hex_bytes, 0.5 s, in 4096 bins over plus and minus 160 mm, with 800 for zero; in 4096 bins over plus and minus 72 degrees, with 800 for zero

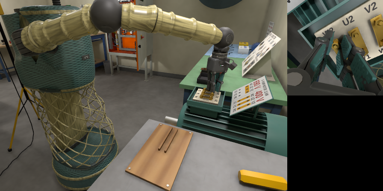R 333 331 736, -1 100 0, -96 -1 -26, 17. Base. Camera 420, -1 44 90, 100 3 0

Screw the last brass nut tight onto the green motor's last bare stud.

8058047FB80780619ED90800800800
